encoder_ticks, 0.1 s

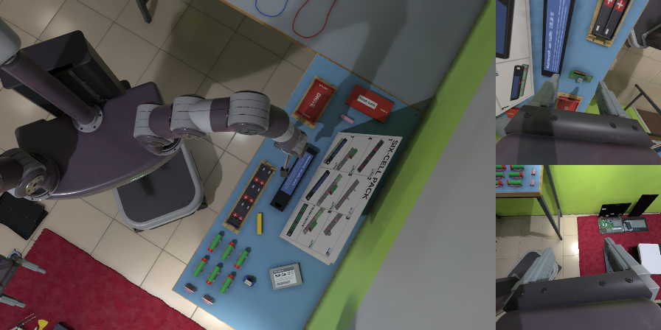R joints 55 17 26 125 79 44 3, 339 -324 191, 56 38 -73, 68 -72 15, 94. L joints 64 44 2 113 -22 20 91, 203 546 107, -10 8 -99, -71 -70 1, 70. Torso joints 748. Base. Camera 423 307 1537, -15 6 -99, 35 94 1
2679,2246,2345,3474,2945,2549,2084,94,2778,2547,2076,3336,1802,2276,3079,70,748,0,0,2048

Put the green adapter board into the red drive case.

2679,2246,2345,3475,2946,2549,2083,94,2833,2625,2042,3242,1919,2382,2898,70,748,0,0,2048
